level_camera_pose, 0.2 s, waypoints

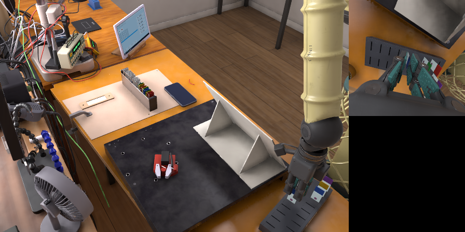R 326 738 520, 0 100 0, 71 0 70, 12. Base. Camera 824, 0 67 74, 100 1 0
R582684380500600500571500570012 B500500500

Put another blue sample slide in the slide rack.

R582684380500600500571500570000
